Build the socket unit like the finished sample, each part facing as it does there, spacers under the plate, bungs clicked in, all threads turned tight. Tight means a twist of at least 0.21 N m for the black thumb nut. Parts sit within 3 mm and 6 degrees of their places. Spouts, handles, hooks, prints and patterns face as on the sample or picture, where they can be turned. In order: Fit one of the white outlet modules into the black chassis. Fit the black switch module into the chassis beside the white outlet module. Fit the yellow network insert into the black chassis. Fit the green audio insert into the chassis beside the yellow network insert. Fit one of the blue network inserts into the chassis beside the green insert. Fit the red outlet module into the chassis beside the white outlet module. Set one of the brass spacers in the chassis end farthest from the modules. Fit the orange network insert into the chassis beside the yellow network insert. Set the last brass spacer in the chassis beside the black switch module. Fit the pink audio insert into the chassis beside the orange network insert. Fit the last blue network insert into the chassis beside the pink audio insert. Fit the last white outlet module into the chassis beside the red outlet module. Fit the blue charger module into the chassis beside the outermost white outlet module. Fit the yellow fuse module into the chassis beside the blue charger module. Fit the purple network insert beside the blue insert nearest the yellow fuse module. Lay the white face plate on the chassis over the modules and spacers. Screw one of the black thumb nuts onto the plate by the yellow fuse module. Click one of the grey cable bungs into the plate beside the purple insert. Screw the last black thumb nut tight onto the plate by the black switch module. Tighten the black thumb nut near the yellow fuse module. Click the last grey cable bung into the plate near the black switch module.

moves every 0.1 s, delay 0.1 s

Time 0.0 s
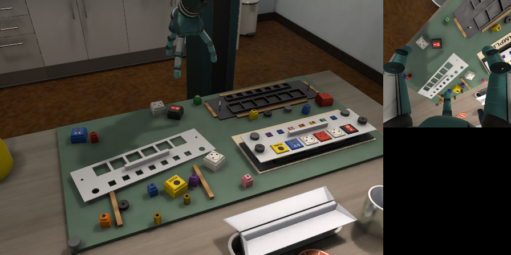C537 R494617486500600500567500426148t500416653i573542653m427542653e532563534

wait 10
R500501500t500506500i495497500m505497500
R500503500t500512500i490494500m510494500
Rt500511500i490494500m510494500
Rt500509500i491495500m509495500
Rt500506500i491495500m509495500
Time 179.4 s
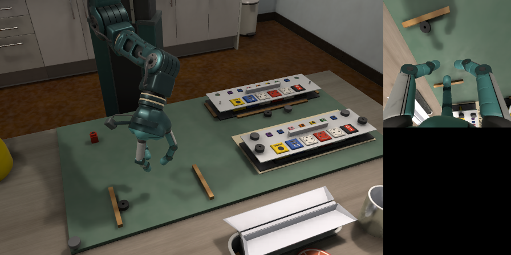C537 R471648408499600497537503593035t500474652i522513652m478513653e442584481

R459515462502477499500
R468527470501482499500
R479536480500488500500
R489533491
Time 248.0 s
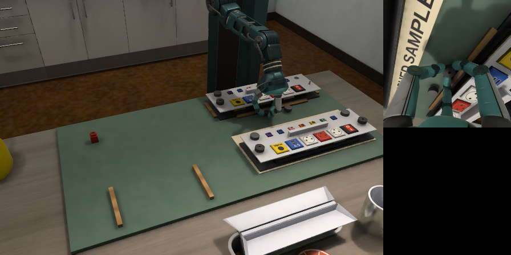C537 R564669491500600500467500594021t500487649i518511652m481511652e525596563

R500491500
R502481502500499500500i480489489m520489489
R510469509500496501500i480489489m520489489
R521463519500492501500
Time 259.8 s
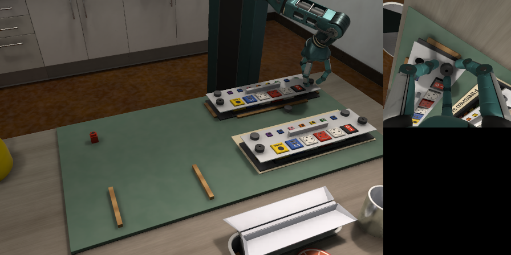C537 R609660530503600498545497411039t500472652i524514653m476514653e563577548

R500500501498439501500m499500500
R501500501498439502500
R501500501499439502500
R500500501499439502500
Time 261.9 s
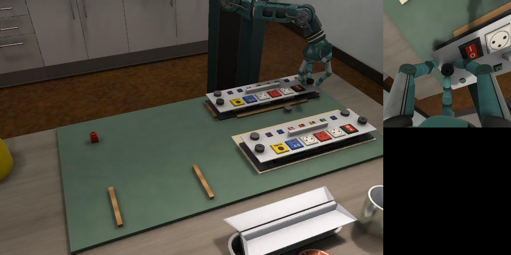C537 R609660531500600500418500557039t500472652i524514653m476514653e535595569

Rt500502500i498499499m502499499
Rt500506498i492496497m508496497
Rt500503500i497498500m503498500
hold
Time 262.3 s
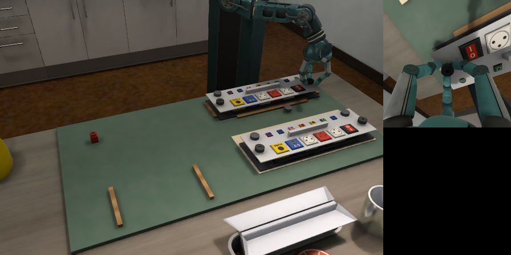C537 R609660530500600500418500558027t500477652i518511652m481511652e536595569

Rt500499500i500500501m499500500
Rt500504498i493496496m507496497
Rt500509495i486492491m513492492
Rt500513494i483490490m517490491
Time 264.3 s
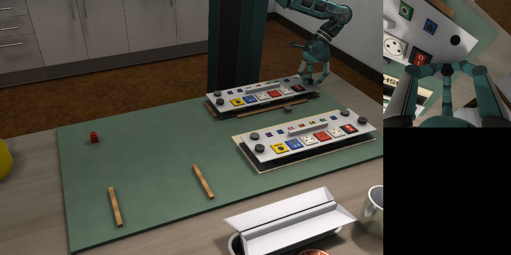C537 R609660531502600499596499527021t500481651i516509652m484509651e567578559

R501499500501561499500
R501500500502561498500
R501500499502562498500
R501500499502562498500
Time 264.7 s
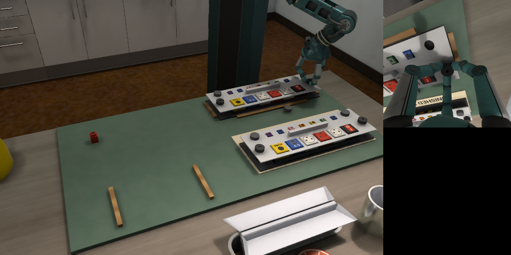C537 R609660531501600499583498445021t500481651i516509652m484509651e572570550

R501500499501562499500
R501500499501561499500
R501500499501562499500
R501500499501562499500
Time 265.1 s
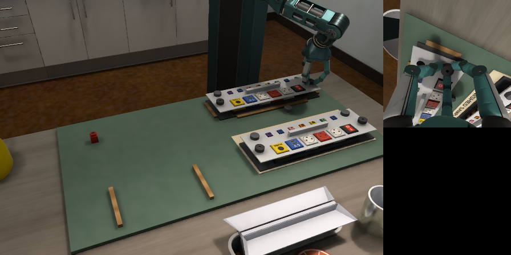C537 R609660531500600499513499401021t500481651i516509652m484509651e561578548

R501500499501562498500
R500500499500562498500
R500500499500562499500
R500500499500562499500
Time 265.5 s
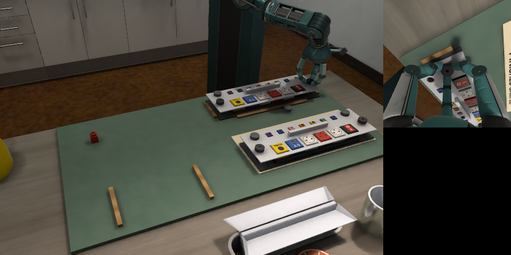C537 R609660531499600500434499425021t500481651i516509652m484509651e547589555

R500500499499562499500
R500500499499559499500
R500500500499554499500m515492492
R500500500499546499500m515492491
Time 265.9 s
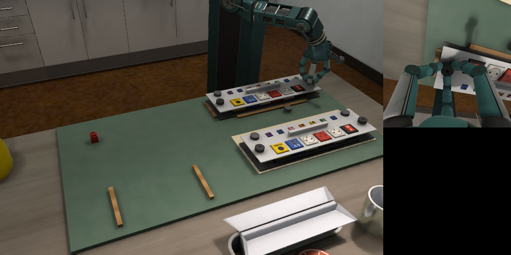C537 R609660531499600501400499499021t500481651i516509652m484509651e537594564

R500499499499529499500m515493491
Rm515493492
R500499500499502499500m516493492
Rm516492492
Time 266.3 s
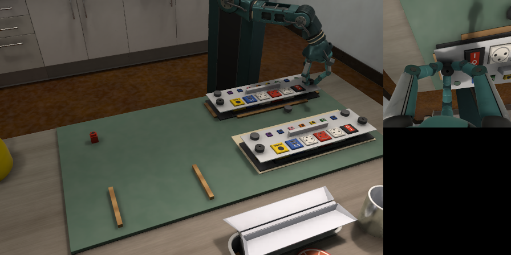C537 R609660531499600501406499533021t500481651i516509652m484510651e535595568

Rm516493492
Rm516493492
Rm516493492
Rm516493492
Rm516493492
Rm516493492
Ri484491492m516493492
Rm516493492
Ri485491492m515493492
Rt500505498i493495497m508497497
Rt500499500i499500500m500500501
Ri501500500m499500500
Rt500498500i501501500m499501500
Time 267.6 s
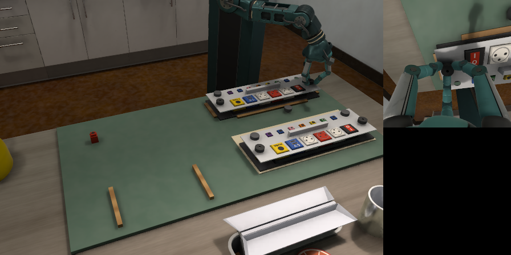C537 R609660531500600500406500533023t500481651i517510652m483510652e535595568

Rt500498500i501501499m498501499
Rt500497499i502501499m497501499
Rt500495501i505503500m496503500
hold
Rt500496501m497502501
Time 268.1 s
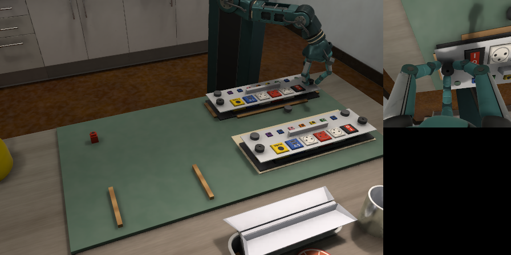C537 R609660531500600500406500533030t500476651i520512652m479512651e535595568

Ri502501500
R499500500500488500500
R499500500500470501500
R500500500500455500500
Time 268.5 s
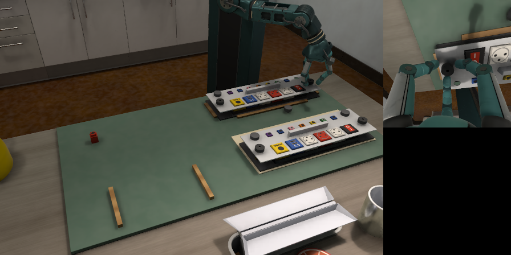C537 R609660531500600500404500528038t500473652i524514652m477513652e535595568

R501500499500446500500
R501500499500441499500
R501499499500439499500
R501499500500439499500
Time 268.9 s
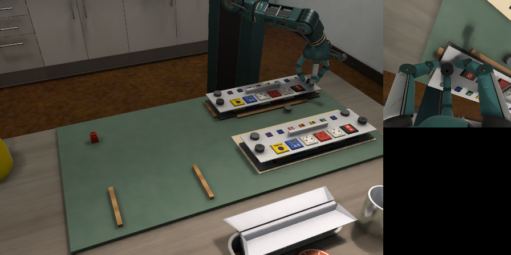C537 R609660531500600499409499458038t500472652i524514652m477513652e540593561

R501499499500439500500
R500500500500439500500
R500500500499439500500
R500500500499439500500
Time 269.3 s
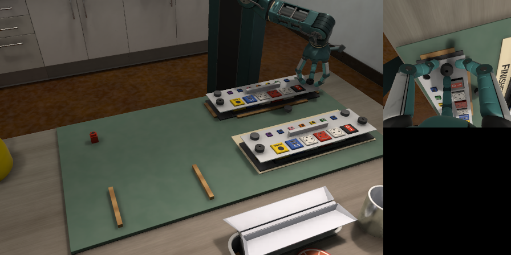C537 R609660530501600499472499404038t500472652i524514652m477513652e552585552

R501499500499439500500
R500499501499439501500
R500499501499439501500
R500499501499439501500
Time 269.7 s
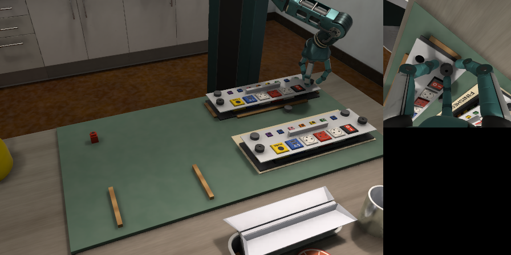C537 R609660530502600499554498416038t500472652i524514652m477513652e566574548

R500499501499439500500
R500500501499439501500
R500500500499439501500
R500500500499439501500
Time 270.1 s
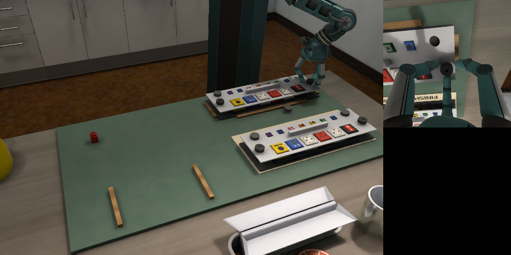C537 R609660531502600500599498486038t500472652i524514652m477513652e571572553

R499501501499439501500
R499500501499440501500
R499500501499439501500
R499500500499439501500
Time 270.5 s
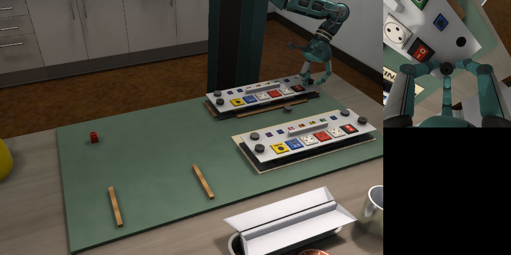C537 R609660531501600500575499566038t500472652i524514652m477513652e562583563

R499500500500439500500
R499500500500439500500
R499501500500439500500
R499501500500441500500
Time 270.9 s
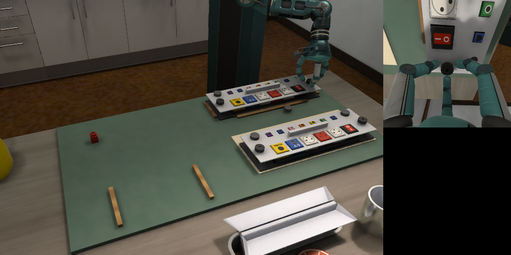C537 R609660531500600501499499600038t500472652i524514652m477513652e547592568

R499500500500445499500
R500500499500449499500
R500500499499463499500
R500499499499481499500
